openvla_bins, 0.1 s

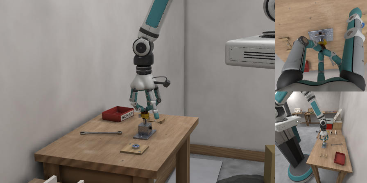R 28 76 1458, 2 97 22, -99 5 -9, 9, tips 0 -12 132, 100 -33 140, 7 10 132, -8 11 132, -94 -30 143. Base. Camera 498, -2 -97 -22

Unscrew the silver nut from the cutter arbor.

128 128 128 127 89 119 0 128 128 128 128 128 128 128 128 128 128 128 128 129 128 129 128 128 128
